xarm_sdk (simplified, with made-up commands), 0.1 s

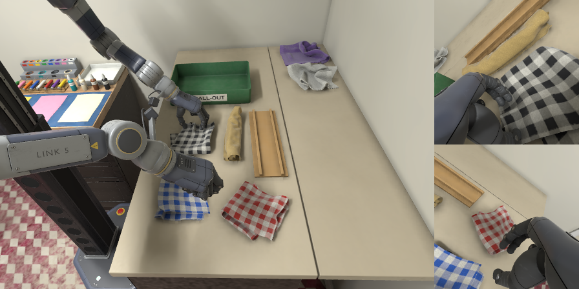R 512 -251 127, -1 10 -99, 100 6 -1, 32, tips 15 23 125, 24 70 126, 6 70 125, -10 41 66, -22 40 59. L 445 113 16, 1 0 -100, -100 4 -1, 45, tips 15 -16 123, 23 -76 125, 6 -77 125, -10 -40 66, -22 -39 59. Base. Camera 602 -631 641, -8 71 -70, 100 4 -7
right.set_servo_cartesian([511.8, -250.8, 126.9, -179.7, -6.0, 93.4])
right.set_gripper_position(286)
right.move_thumb(15.0, 22.8, 124.8)
right.move_index(24.0, 69.9, 125.6)
right.move_middle(6.0, 70.4, 125.4)
right.move_ring(-9.7, 40.6, 65.5)
right.move_little(-21.5, 39.6, 59.0)
left.set_servo_cartesian([445.0, 112.9, 15.6, -179.2, 0.3, -92.1])
left.set_gripper_position(400)
left.move_thumb(14.7, -16.3, 123.4)
left.move_index(23.3, -76.3, 125.1)
left.move_middle(6.3, -76.7, 124.9)
left.move_ring(-10.0, -40.3, 65.9)
left.move_little(-21.6, -38.9, 59.3)
base.move(0.0, 0.0, 0.0)

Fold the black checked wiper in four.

right.set_servo_cartesian([511.9, -250.6, 126.8, -179.7, -6.0, 93.4])
right.set_gripper_position(284)
right.move_thumb(15.4, 22.1, 124.1)
right.move_index(24.0, 69.8, 125.6)
right.move_middle(6.0, 70.9, 125.6)
right.move_ring(-9.7, 40.6, 65.7)
right.move_little(-21.4, 39.6, 59.0)
left.set_servo_cartesian([444.9, 113.2, 13.1, -179.2, 0.3, -92.1])
left.set_gripper_position(331)
left.move_thumb(15.2, -20.2, 124.4)
left.move_index(23.3, -72.3, 125.1)
left.move_middle(6.3, -72.8, 124.9)
left.move_ring(-10.3, -40.6, 65.5)
left.move_little(-21.1, -39.4, 59.1)
